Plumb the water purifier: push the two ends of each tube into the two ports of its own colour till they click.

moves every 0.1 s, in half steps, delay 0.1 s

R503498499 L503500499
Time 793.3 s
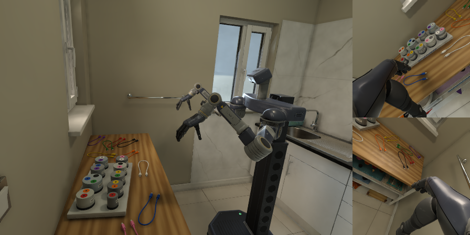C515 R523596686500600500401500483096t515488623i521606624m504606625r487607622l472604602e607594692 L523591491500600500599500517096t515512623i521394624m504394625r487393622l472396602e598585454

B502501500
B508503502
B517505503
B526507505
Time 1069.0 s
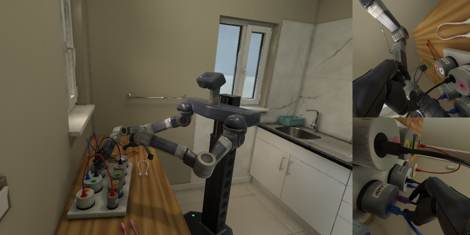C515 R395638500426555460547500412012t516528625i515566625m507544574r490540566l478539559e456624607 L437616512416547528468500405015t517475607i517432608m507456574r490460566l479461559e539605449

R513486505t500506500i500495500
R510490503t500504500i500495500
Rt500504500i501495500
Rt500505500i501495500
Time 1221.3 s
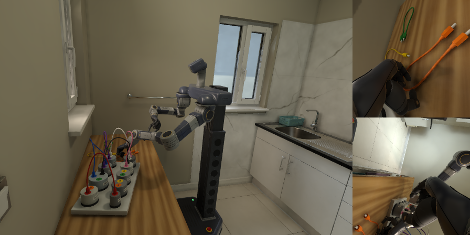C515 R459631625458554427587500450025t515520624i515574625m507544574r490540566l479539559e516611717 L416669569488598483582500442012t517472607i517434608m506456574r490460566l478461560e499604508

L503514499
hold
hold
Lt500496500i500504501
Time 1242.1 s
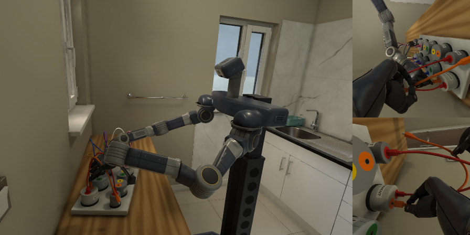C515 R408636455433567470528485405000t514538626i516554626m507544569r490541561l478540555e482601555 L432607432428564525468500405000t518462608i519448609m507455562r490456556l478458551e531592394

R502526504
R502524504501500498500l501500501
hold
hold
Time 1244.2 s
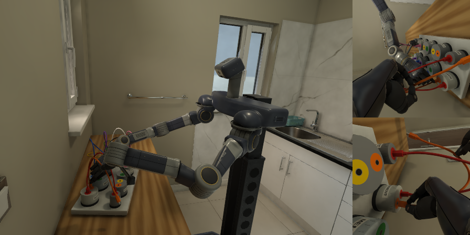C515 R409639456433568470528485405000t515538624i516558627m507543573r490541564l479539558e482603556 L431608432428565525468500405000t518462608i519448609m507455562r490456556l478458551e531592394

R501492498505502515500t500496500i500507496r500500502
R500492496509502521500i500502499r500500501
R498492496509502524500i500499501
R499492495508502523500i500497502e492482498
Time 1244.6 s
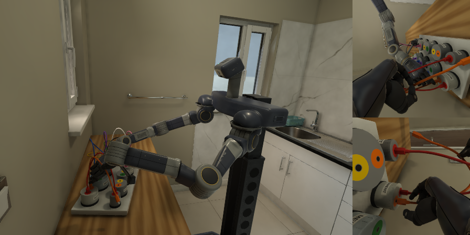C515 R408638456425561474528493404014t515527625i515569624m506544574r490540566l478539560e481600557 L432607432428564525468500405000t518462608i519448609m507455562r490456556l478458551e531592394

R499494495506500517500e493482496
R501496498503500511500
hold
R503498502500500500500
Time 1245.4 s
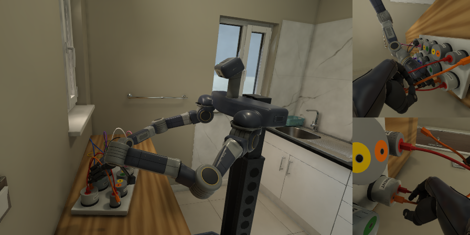C515 R407636455419554476528500404012t515528625i516566626m506544574r490540566l478539560e480597557 L432607432428564525468500405000t518462608i519448609m507455562r490456556l478458551e531592394

Rt500505500i500494500
Rt500505500i500494500
Rt500505500i501494500
Rt500505500i501494500
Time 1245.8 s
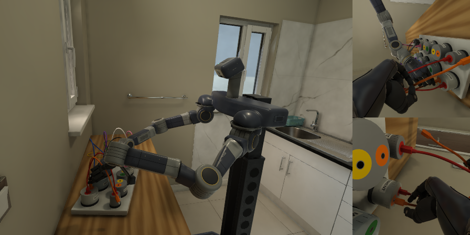C515 R408637454419554477528500404004t515533625i516559626m506544574r490540566l478539560e480598557 L432607432428564525468500405000t518462608i519448609m507455562r490456556l478458551e531592394

Rt500505500i501493500
Rt500505500i501493499
Rt500502500i501495499
Rt501511497i502489497m500500499r500500499l501500499
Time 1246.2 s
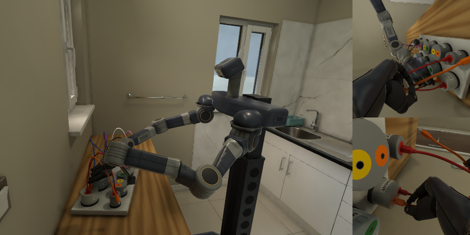C515 R408637454419554476528500404000t515536626i516555626m506544574r490540566l478539560e480598557 L432607432428564525468500405000t518462608i519448609m507455562r490456556l478458551e531592394

Rt501516495i502483494m501500497r500500497l501500497
Rt501517494i502482493
Rt501518494i503481493m500500497r500500497
Rt502519493i504480492m500500497r500500497l500500498
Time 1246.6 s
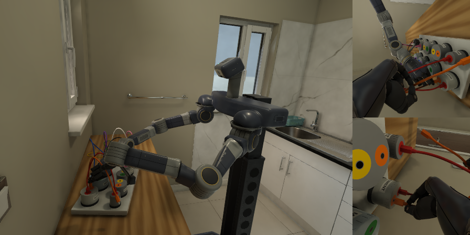C515 R408637454419554476528500404000t515538625i516554626m507544572r490540563l479539557e480598557 L432607432428564525468500405000t518462608i519448609m507455562r490456556l478458551e531592394

Rt501514496i503485495m500500497l501500498
Rt499516494i499483493m500500497r500500497l501501498
Rt501518494i502481493m500500497r500500497l500501498
R503508502t501520492i502479491m500500497l500500498
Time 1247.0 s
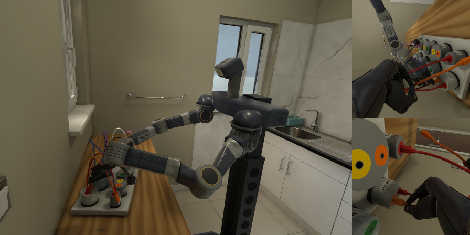C515 R408637454419554476528500404000t516538625i518554626m506544568r490540560l479540555e480598557 L432607432428564525468500405000t518462608i519448609m507455562r490456556l478458551e531592394

R502516504t501522491i502476490m500500497r500501497l500500498
R504524505t501524490i502474488m500500497l500501498
R503528506t502526489i503473487
R503528506m500501498r499501499l500501499
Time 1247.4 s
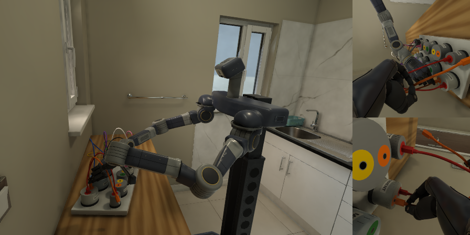C515 R408638454418553476528499404000t513539625i517554626m506544564r490541557l479541552e481599557 L432607432427564525468500405000t518462608i519448609m507455562r490456556l478458551e531592394

Rl500501499
hold
R501520505r500501499
hold
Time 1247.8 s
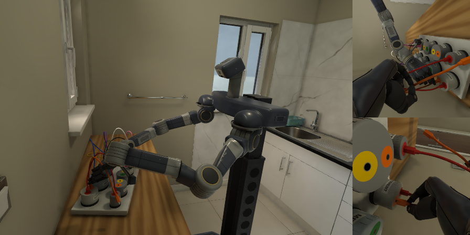C515 R408639454418552476528499404000t510540624i516555627m506545563r490542557l478542551e481600556 L432607432428564525468500405000t518462608i519448609m507455562r490456556l478458551e531592394

R503528506
R502538508
R502542513
R500546516
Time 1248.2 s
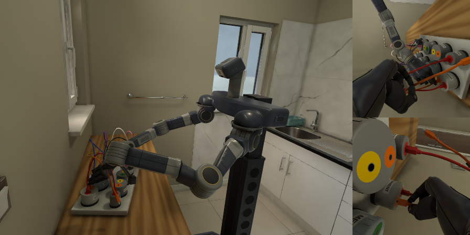C515 R408639454418552475528498404000t507542623i516556627m506545563r490542556l478542551e482601556 L432607432427564525468500405000t518462608i519448609m507455562r490456556l478458551e531592394

R499548522
R496548528
R494546527
hold
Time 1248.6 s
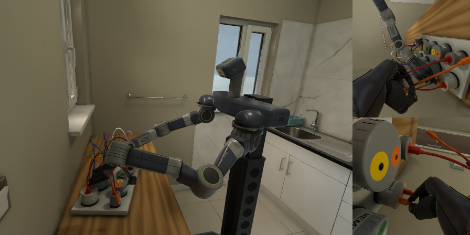C515 R408641456418551474528497404000t507544622i515559627m506545563r490542556l478542551e483603557 L433607432427564525468500405000t518462608i519448609m507455562r490456556l478458551e531592394

hold
R500516507t510519492r500501500
R503496499t510512495i505474490m500500502r500500501l501499501e486468496
R503494499t508497500i501491496m500500504r500499504l501498505e489472496
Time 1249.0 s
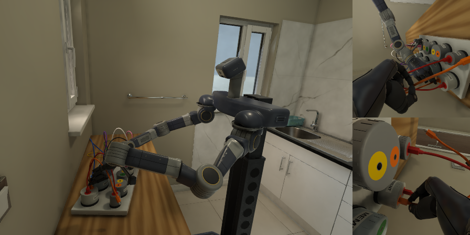C515 R408640455419553476528498404000t508543623i515558627m506545563r490543556l478542551e482601558 L432608432428564525468500405000t518462608i519448609m507455562r490456556l478458551e531592394

R503494502t507487501i500506498m500499506r500498508
R502484501t506485501i499509498m500499509r500499505l501498507
R502474497t504486501i499509498l500499504
R503478495t501494501r500500502
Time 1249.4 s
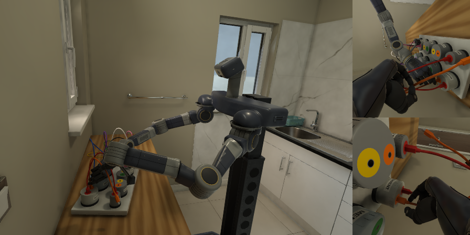C515 R407637455419554477528500404011t515529624i515565625m506544572r490541563l479539558e480598557 L432607432428564525468500405000t518462608i519448609m507455562r490456556l478458551e531591394

R504492498i500501501m500500502l500500502
Ri500499501r500500502l500500501
Rr500500502
Rt499505500i500497500
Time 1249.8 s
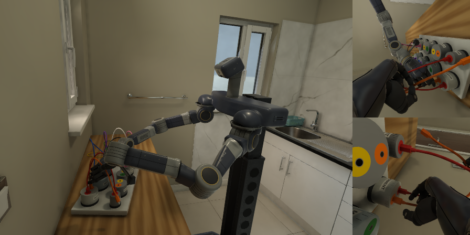C515 R407637454419554477528500404013t516527624i515566626m506544574r490541565l479539560e480597557 L432608432428564525468500405000t518462608i519448609m507455562r490456556l478458551e531591394

R505504503i500495500
R505510503t500505500i501495500
R503508502t500505500i500494500
Rt500505500i500494500
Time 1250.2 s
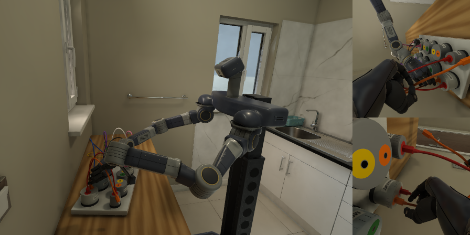C515 R408638455419554476528500404006t515532625i516562626m506544574r490541566l478539560e481598557 L432607432428564525468500405000t518462608i519448609m507455562r490456556l478458551e531591394

Rt500505500i500494500
Rt500505500i501494500
Rt500505500i501494500
Rt500505500i501494499
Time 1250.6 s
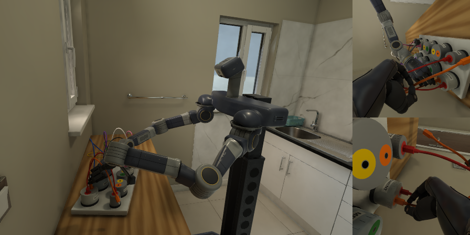C515 R408638454419554476528500404000t515537625i516556626m506544574r490541566l478539560e481598557 L432607432428564525468500405000t518462608i519448609m507455562r490456556l478458551e531591394

Rt500502499i501492498
Rt500506498i501494498
R503500502t501512496i502488496m500500498r500500499l500500499
Rt501515495i502486495m500500497r500500497l501500497
hold
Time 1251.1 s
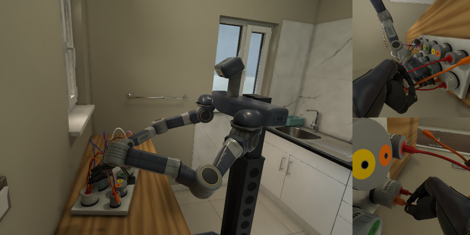C515 R408638454419554476528500404000t515538625i516554626m506544573r490541565l478539559e481598557 L432608432428564525468500405000t518462608i519448609m507455562r490456556l478458551e531591394

Rt501515495i503485495m500500497r500500497
Rt501517494i503483493m500500497r500500497l501501497
Rt502519493i504481492m500500497
Rt502523491i504477490m500500497r500500497
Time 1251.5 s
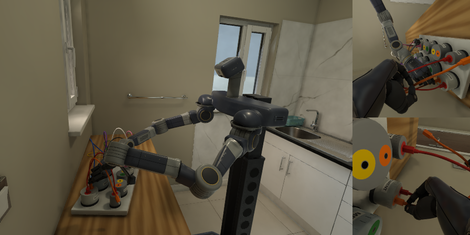C515 R408638454419554476528500404000t515539625i516554626m506544569r490541561l479540555e481598557 L432607432428564525468500405000t518462608i519448609m507455562r490456556l478458551e531591394

R503494502t502523491m500500497r500500497l500500498
R503488502t503525489i505474488m500500497l500500498
Rt502523491i504477490m500500497r500501497l500500498
Rt503524490i505475489m500500497l500501498
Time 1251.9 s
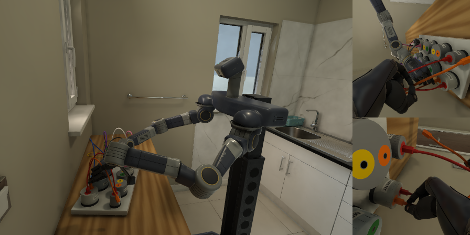C515 R408638454419554477528500404000t515539625i516554626m507544566r491540558l479540553e481598557 L432608432428564525468500405000t518462608i519448609m507455562r490456556l478458551e531591394

R503490502t502525489
Ri504474488m500501498r499501499
Rl500501500
Rt501517493i503483493m500500501r499500501l500500501
Rt500500498i500501498m500499506r500501504l500499503
Rt499487499i498514499m500499510r500499505l501498507
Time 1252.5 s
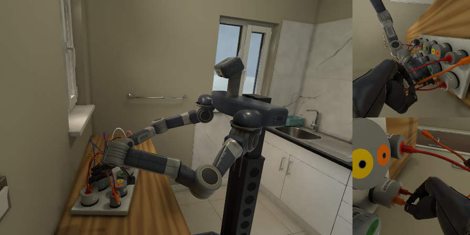C515 R408638454419554477528500404000t515538625i516553626m507544563r490542557l478541552e480598557 L432608432428564525468500405000t518462608i519448609m507455562r490456556l478458551e531591394

Rt500484500i499517499m500499509r500499508l500499504
Rt499485500i499517499
Rt499493500i499508500m500500502r500499503l500500502
Rt500499500i500502500m500500501r500500502l501499503
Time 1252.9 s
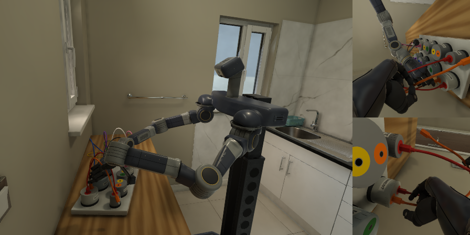C515 R408636455419554476528500404016t515525624i515569625m507543573r490541564l478540557e480597557 L432607432428564525468500405000t518462608i519448609m507455562r490456556l478458551e531591394

R506500501i500498501
R527490509
R555480518
R577462523
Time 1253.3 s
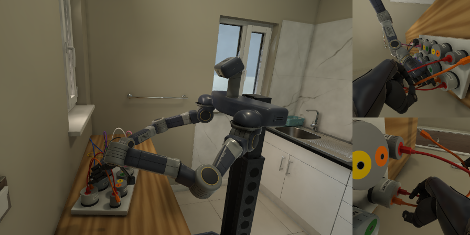C515 R411635456419554476528500404018t515524624i515570626m507543574r490540566l479539559e481597562 L432608432428564525468500405000t518462608i519448609m507455562r490456556l478458551e531591394

R589448526
R588438528
R585436526 L501500503
R582436526502500497500e506490534 L494498518499486497500
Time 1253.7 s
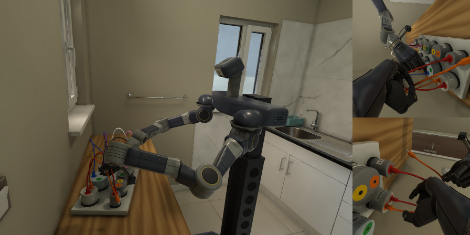C515 R427626460419554476528500404018t515524624i515570626m507543574r490540566l479539560e485601570 L432607432428564525468500405000t518462608i519448609m507455562r490456556l478458551e531591394

R581438528503498490500e497472529 L487494539500470493500
R567450527509492473500e487446523 L480492558500458488500
R551466524513486457500e481434510 L474490568501448487500t502483489i503515489
R530478520517482447500 L471490574501444487500t503481487i504518487
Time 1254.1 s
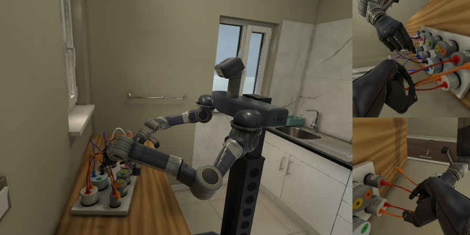C515 R444614466425561476530500405018t515524624i515570626m507543574r490540566l479539560e485596577 L429607439428568510487501401000t518462608i519448609m507455562r490456556l478458551e531591394

R519488515516482444500 L471490574501444487500t503478484i504520484
R513492510514482452500 L475490564502452489500t504476482i505522482
R511494509511486460500 L482492552501462494500t504474480i506523480e461450528
R509496505507492476500 L491494532500476496500
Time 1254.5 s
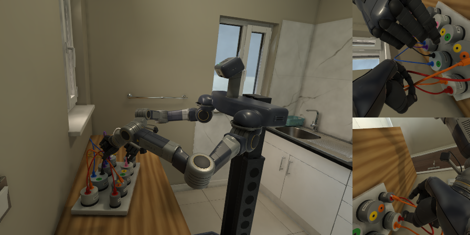C515 R449612469456587477541496409018t515524624i515570626m507543574r490540566l479539560e481587574 L423606452436575483526501403000t518462608i519448609m507455562r490456556l478458551e525582397

Lt503478484i505520484r500500499l500500499
Lt503482488i504517488m500499499r500499498l500499499
R502498501500500500500 Lt502485490i503514490r500500499l500500499
hold
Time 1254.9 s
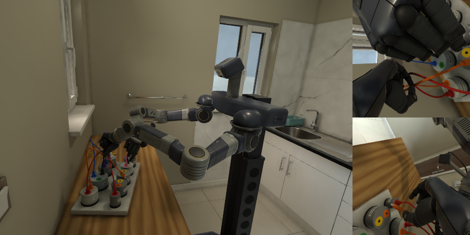C515 R451611470466591478544494410018t515524624i515570626m507543574r490540566l479539560e480586572 L422605456440577477536500407000t517462608i519448609m507455562r490456555l478458550e522578399

Lm500500501l501501501
hold
Lr500500501
hold
hold
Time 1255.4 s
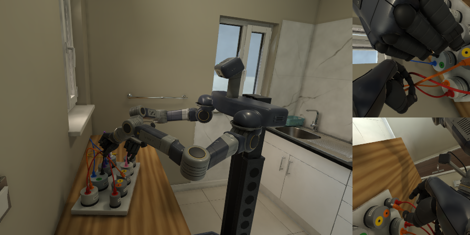C515 R451611470467592478544494410018t515524624i515570626m507543574r490540566l479539560e480586572 L422605456440577477536500407000t518462608i519448609m507454562r490457556l478458551e522578399

hold
L503500499
hold
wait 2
R501502498t500499500i500501500
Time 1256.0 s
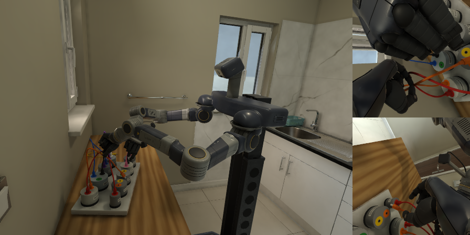C515 R450611470467592478544494410018t515524624i515570626m507543574r490540566l479539560e480586572 L422605456440577477536500407000t518462608i519448609m507454562r490456556l478458551e522578399

R491514492495500497500t500496500i500504500
R480530486490500494500
R473540482486500492500 L502500501
R473540480486500492500e504534477
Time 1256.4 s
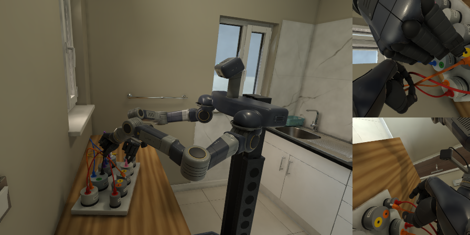C515 R448615468469591474544490411022t515521624i515573626m507543574r490540566l479539560e481590571 L422605456440577477536500407000t518462608i519448609m507454562r490456556l478458551e522578399

R476536482491500495500e501522478
R479532484495500497500
R481528485
R485524487
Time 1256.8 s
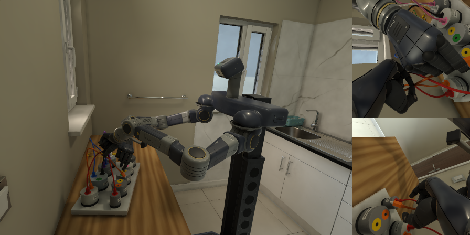C515 R442624463473591467543481412024t515520624i515574626m507543574r490540566l479539560e481596565 L422606456440577477536500407000t518462608i519448609m507454562r490456556l478458551e522578399

R493514492
hold
hold
hold
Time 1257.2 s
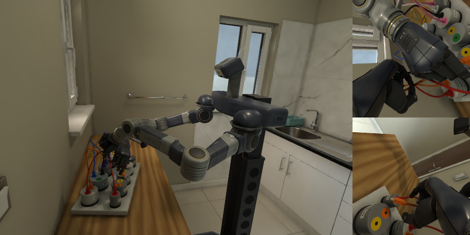C515 R440627462473591467543481412024t515520624i515574626m507543574r490540566l479539560e481597564 L422606456440577477536500407000t518462608i519448609m507454562r490456556l478458551e522578399

R503498502t500506500i500494500
R502500504
Ri500494500
Rt500504500i500494500
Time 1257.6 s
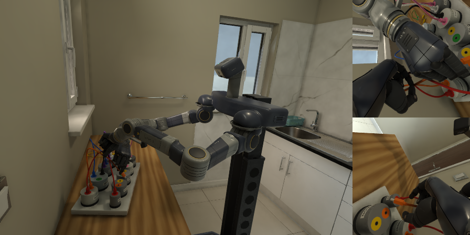C515 R440627462473591467543481412018t515524624i515570626m507543574r490540566l479539560e481597564 L422605456440577477536500407000t518462608i519448609m507454562r490456556l478458551e522578399

Rt500504500i500494500
Rt500504500i500494500
Rt500504500i500494500
Rt500504500i501494500
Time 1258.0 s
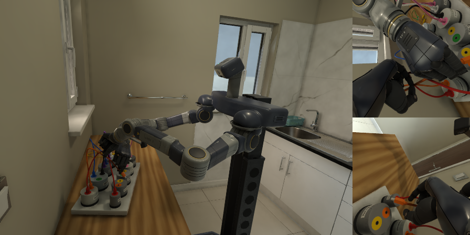C515 R440627462473591467543481412010t515528624i516563626m507543574r490540566l479539560e481597564 L422606456440577477536500407000t518462608i519448609m507454562r490456556l478458551e522578399

Rt500504500i501493500
Rt500504500i501493500
Rt500505500i501493500
Rt500505500i501493499
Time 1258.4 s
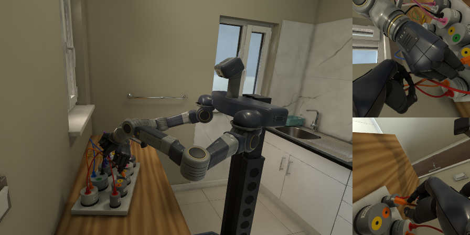C515 R440627462473591467543481412001t515533624i516555626m507543574r490540566l479539560e481597564 L422606456440577477536500407000t518462608i519448609m507454562r490456556l478458551e522578399

Rt500505500i501493498
Rt500504499
Rt501510497i502488496m500500498r500500498l500501498
Rt501512496i502486495m500500497r500500497l501500497
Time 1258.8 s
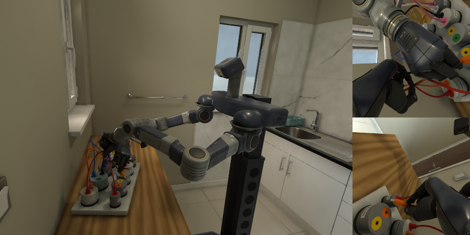C515 R440627462473591467543481412000t515535625i517553626m507543574r490540566l479539560e481597564 L422606456440577477536500407000t518462608i519448609m507454562r490456556l478458551e522578399

Rm500500497
Rm500500497r500500497l501501497
Rm500500497r500500497l501500497
Rm500500497
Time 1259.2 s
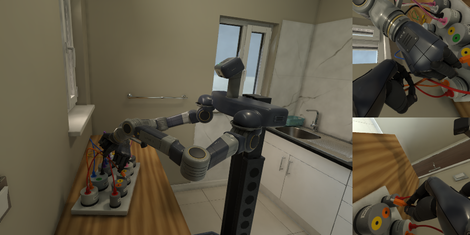C515 R440627462473591467543481412000t516536625i517550625m507543570r490540563l479540556e481597564 L422606456440577477536500407000t518462608i519448609m507454562r490456556l478458551e522578399

Rm500500497r500500497l500500498 Lm500501501
Rm500500497l500500498 Lt501491493i501507493m500501503r500501502l500501501
Rm500500497r500501497 Lt500502497i499494497m500502507r500503504l501502505
Rm500500497r500501497l500501498 Lt500511500i499486499r500502506
